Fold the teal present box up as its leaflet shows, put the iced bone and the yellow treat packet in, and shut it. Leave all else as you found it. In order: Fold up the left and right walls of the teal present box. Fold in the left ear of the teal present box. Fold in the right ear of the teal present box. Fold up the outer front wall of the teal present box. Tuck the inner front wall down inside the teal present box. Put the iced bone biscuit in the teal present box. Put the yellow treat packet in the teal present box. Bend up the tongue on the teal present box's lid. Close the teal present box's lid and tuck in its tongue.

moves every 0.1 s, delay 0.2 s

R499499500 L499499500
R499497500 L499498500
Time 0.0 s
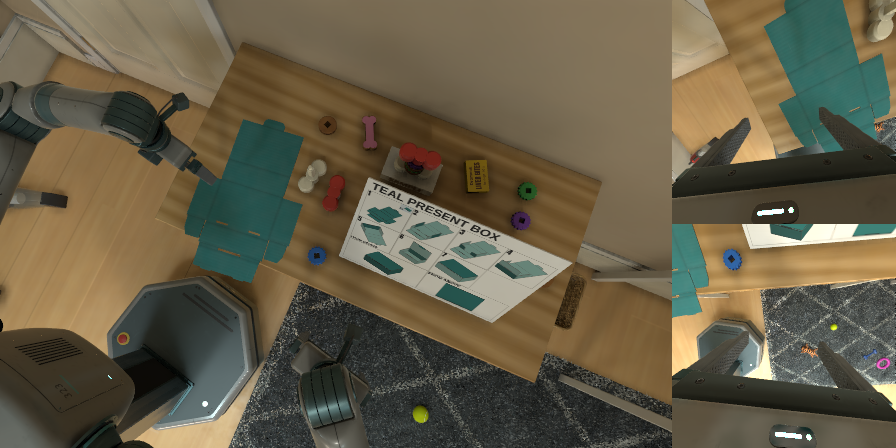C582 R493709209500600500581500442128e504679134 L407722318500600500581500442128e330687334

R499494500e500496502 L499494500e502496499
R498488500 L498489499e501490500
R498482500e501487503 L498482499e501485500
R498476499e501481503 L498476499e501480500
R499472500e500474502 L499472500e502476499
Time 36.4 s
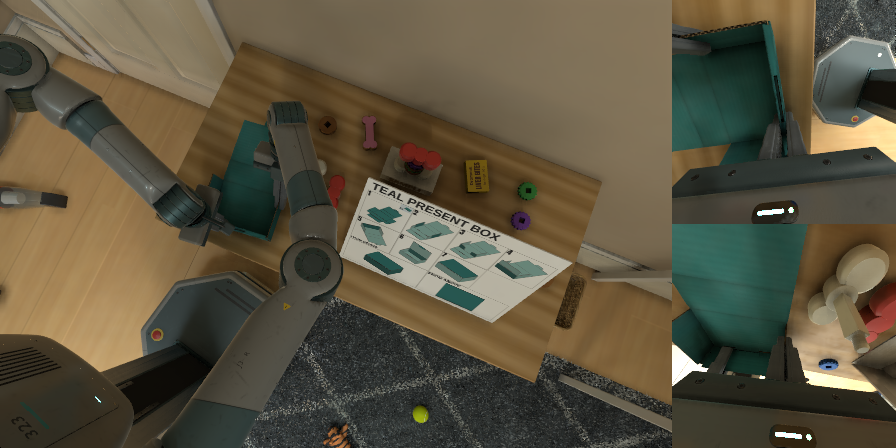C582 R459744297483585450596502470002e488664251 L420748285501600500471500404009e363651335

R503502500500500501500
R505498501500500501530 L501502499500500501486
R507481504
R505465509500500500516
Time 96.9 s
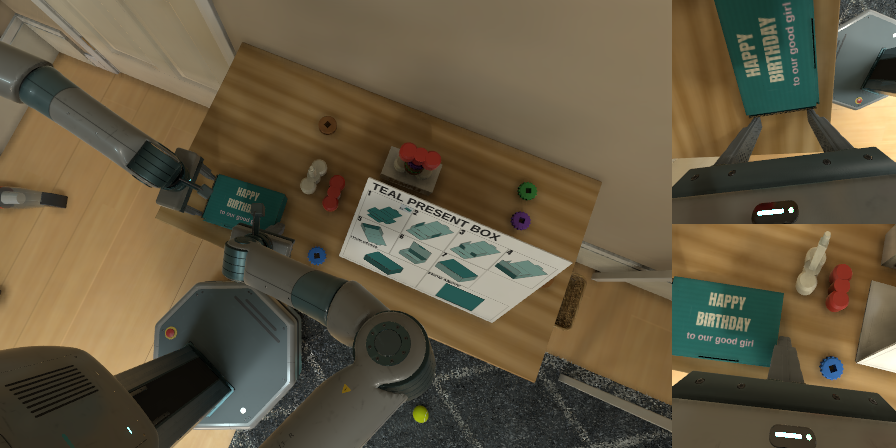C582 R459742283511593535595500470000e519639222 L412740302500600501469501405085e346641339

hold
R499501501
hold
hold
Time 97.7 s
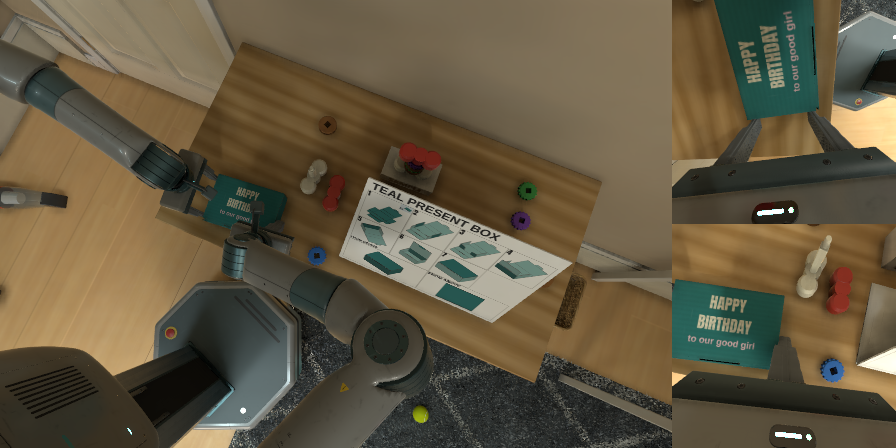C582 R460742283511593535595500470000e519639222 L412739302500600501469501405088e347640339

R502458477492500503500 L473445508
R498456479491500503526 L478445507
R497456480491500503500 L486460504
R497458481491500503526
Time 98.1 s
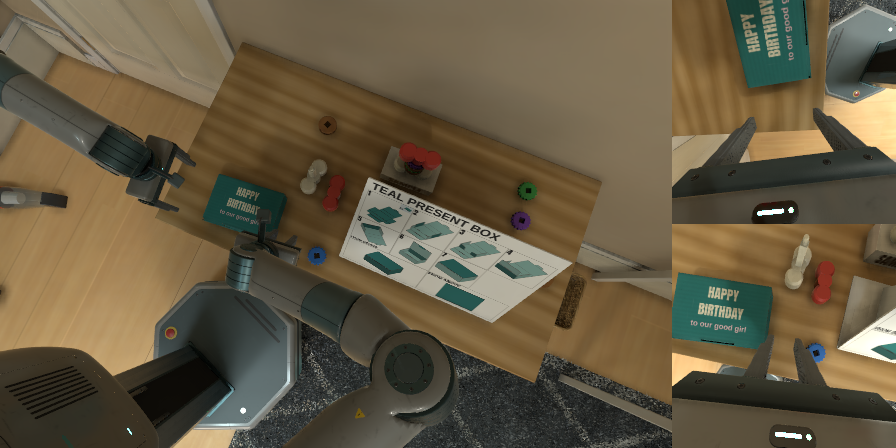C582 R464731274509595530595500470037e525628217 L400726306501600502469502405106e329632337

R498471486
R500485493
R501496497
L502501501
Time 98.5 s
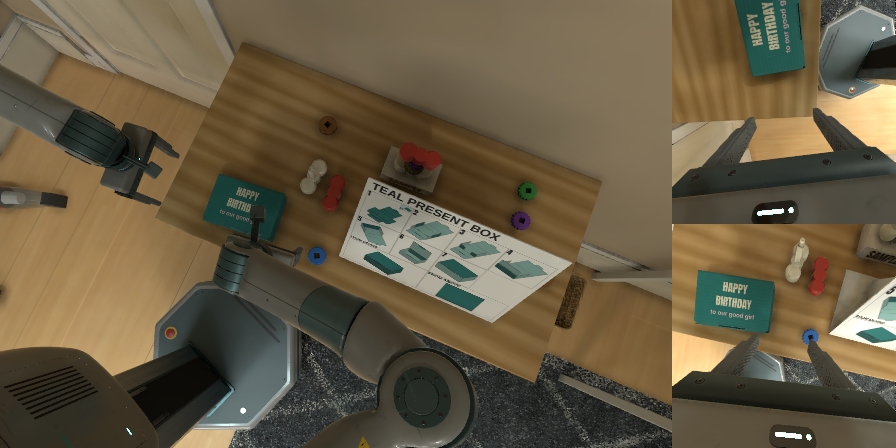C582 R462718269507597522595500470090e526615214 L396716307501600501469502405106e323627336

hold
hold
hold
hold
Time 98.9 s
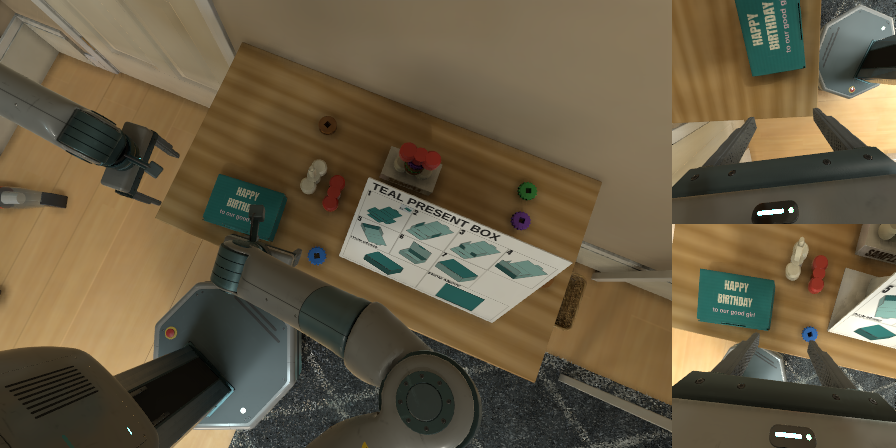C582 R462716267506598520595500470090e526614214 L396716307500600501469501405106e323627336

hold
L502501500
hold
hold
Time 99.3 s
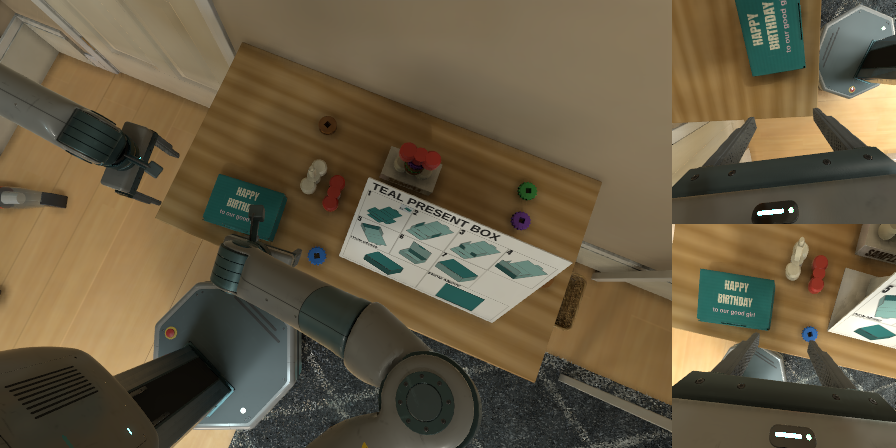C582 R462716267506598520595500470090e526614214 L396716307500600501469501405106e323627336

hold
hold
hold
hold
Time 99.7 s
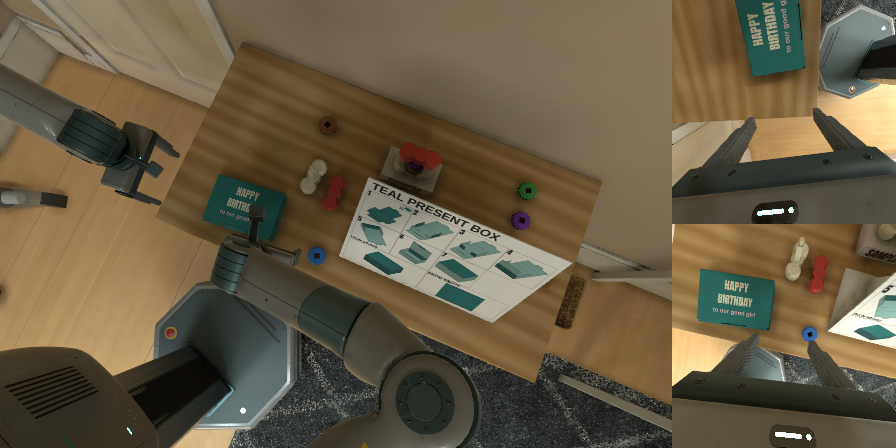C582 R462716267506598520595500470090e526614214 L396716307500600501469501405106e323627336

done
